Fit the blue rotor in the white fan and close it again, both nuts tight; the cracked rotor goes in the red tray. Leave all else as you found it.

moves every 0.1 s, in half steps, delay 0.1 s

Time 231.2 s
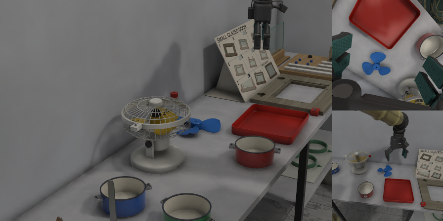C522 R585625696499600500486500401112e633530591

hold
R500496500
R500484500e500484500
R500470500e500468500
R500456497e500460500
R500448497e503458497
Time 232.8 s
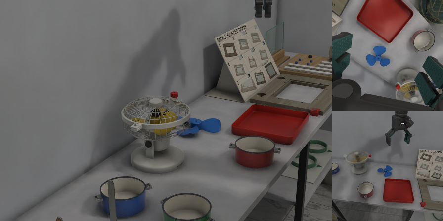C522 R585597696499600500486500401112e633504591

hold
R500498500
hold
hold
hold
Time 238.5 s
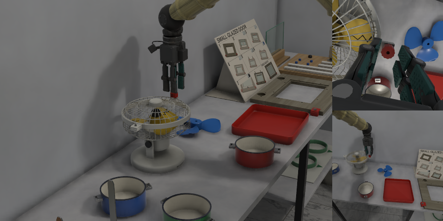C522 R508652668500600500555500584033e584539594

R500512500
R501504498500500500479
hold
hold
hold
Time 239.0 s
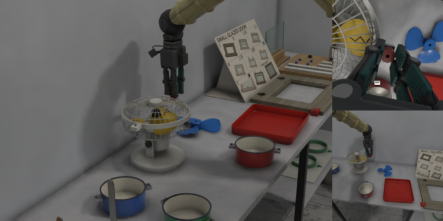C522 R508655668500600500555500584020e583539594

R498498499500498500500
R498498499500486500500
R498498499500470500500
R498498499500454500500
R498498499498446499500
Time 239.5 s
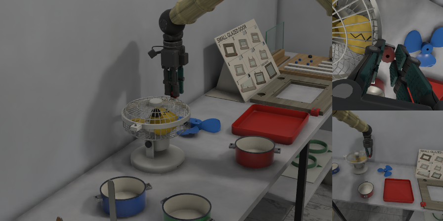C522 R508655668500600501541499591020e584538596

R498498499498450499500
R498498499499462502500
R498498499499478502500
hold
hold
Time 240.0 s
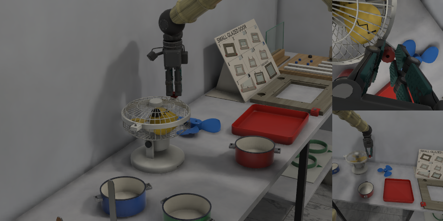C522 R508655669500600501508499600020e587536602

R498498499499470502500
R498498499499438502500e524484547
R498498499497412500500
R498498499497394500500
R500498497497388500500
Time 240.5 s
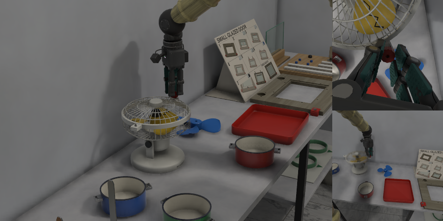C522 R508655669500600501459499591020e591533609

R501498498498386499500e539490583
R501498498498388499500
R500498497497388500500
R500498497496390499500
R500498497497388498500e537514589
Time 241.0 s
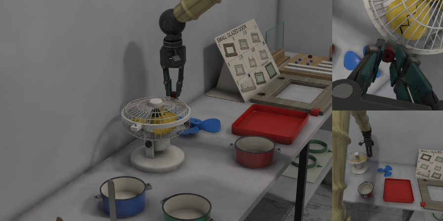C522 R508655669500600501400500507020e601531630

R500498497498388499500
R500498497496390499500
R498496499497388498500
R498496499498386499500e530532579
R500496497497388500500
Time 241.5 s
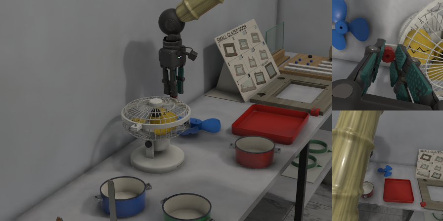C522 R508655669500600501446501416020e610536651

R501496498497388500500
R500496497497388500500
R500496497498388499500e523542566
R500496497498388499500
R500496497496388499500
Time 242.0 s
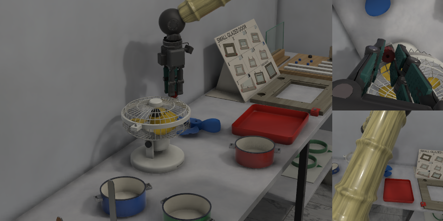C522 R508655669500600502548501412020e616545669

R500496497497388498500
R500496497498388499500e513546548
R500496497498390499500
R501496498497394498500
R501496496498392499500e509540535
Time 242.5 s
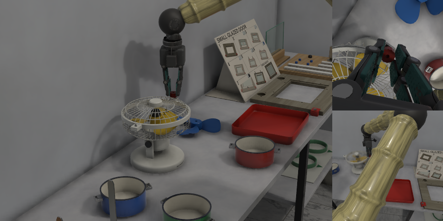C522 R508655669500600501600500498020e620556681

R501494496498392499500
R501496496498394499500
R500496497498394499500e506534525
R500496497498404499500
R500496497498420499500
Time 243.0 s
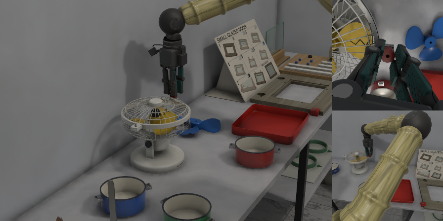C522 R508655669500600501555499584020e622566689

R500496497498448499500
R501496496
hold
R501494496500500500500
R501494496500500500513
hold
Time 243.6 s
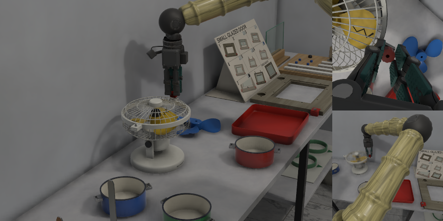C522 R508655669500600500526500596020e623569691

hold
hold
R500502500
R500500500500522500500e500500500
R501496498500552500500
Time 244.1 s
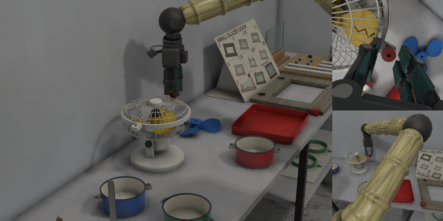C522 R508654668500600500526500596033e623569691

R501492498500578500500
R500490497500598500500e498470480
R500494497500606500500e497468478
R500496500500608500500
R500498500502608501500e495464471
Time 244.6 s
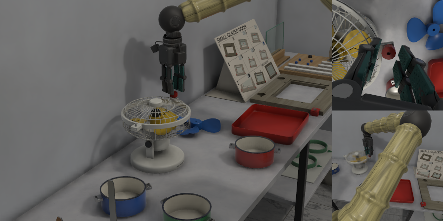C522 R508653668500600500585500552033e622562687

R501498498502608501500
R501500498500608500500
R500498500500610500500e488462463
R501498498500612500500
R501500498500612500500
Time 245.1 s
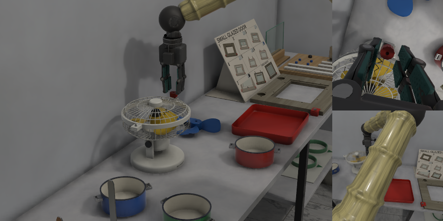C522 R508653669500600500588500452033e620552678

R500500497500612500500e482462451
R500498497501612498500
R500498500501614498500e481462443
R500498500502614501500
R501500498502614501500
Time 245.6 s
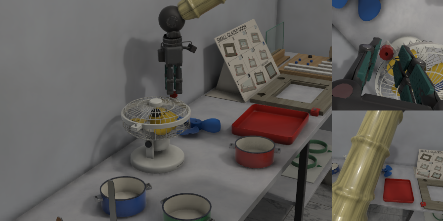C522 R508653669500600500489500401033e614539660

R501500498500614500500e474468432
R501500498501612498500
R500500500501612498500e471478430
R498498499502612501500
R500500500502612501500
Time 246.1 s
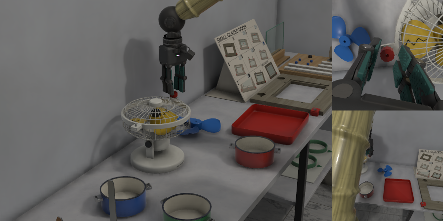C522 R508653668500600500412500453033e608533645

R501500498500612500500
R501500498501614498500e466494426
R500500500501612498500
R500500500502612501500
R501500498502612501500
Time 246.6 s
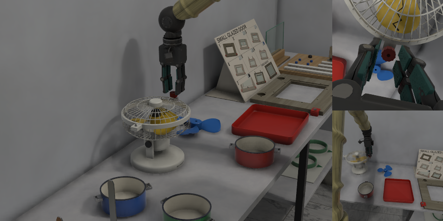C522 R508653668500600500417500556033e599530624

R501500498501612498500
R500502500501614498500e462520428
R500506500502612501500
R503508500502604501500
R501506498501588498500
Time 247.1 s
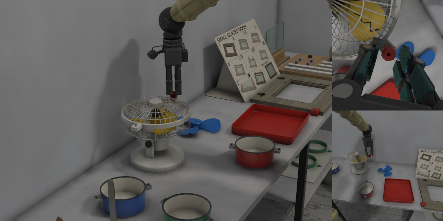C522 R508654669500600500511500599033e589535603

R498506499501562498500
R499504502500530500500
R502500501500506500478
hold
hold
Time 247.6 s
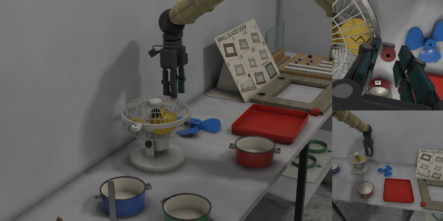C522 R508655669500600500555500583033e584539595

hold
hold
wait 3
R500500500500500500510
hold
hold
